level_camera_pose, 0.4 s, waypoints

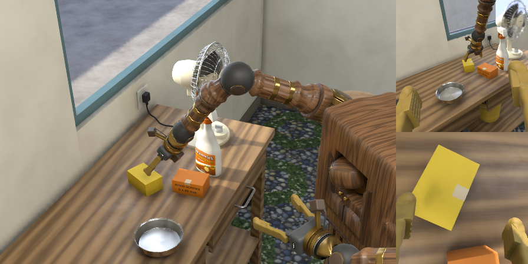R -161 1090 1541, -44 82 36, 63 -1 78, 100. L 161 840 980, -56 7 83, 82 -11 56, 100. Camera 1190, -1 53 85, 100 3 0
R460773635456582536563499578100 L540710495444507583582489556100

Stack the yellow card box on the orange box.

R445776639464582545577500564100
